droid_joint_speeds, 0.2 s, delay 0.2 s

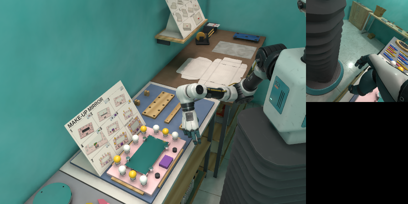R joints -6 31 126 72 -102 -41, 274 -209 139, -25 2 -97, 21 98 -3, 60, tips 15 9 124, 24 84 126, 6 84 125, -10 40 66, -21 39 60. Torso joints 455. Base. Camera 574 660 1024, -8 -80 -60, -99 13 -3

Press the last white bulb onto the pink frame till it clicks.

done
